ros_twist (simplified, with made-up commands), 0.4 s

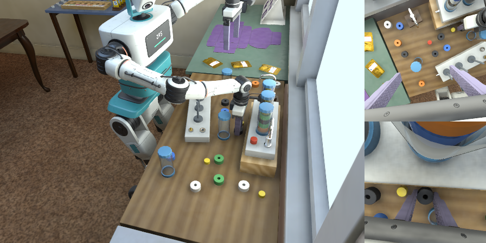R 538 -19 18, 0 0 -100, 9 -100 0, 40. L 401 232 335, 0 0 -100, 0 -100 0, 128. Base. Camera 795 -985 946, -38 65 -66, 89 45 -7

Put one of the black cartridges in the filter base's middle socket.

right_twist: {linear: {x: -0.034, y: 0.033, z: 0.132}, angular: {x: 0.00, y: 0.00, z: 0.00}}
right_gripper: {position: 0.030}
left_twist: {linear: {x: 0.044, y: 0.066, z: -0.117}, angular: {x: 0.00, y: 0.00, z: 0.12}}
left_gripper: {position: 0.088}
cmd_vel: {linear: {x: 0.000, y: 0.000}, angular: {z: 0.000}}
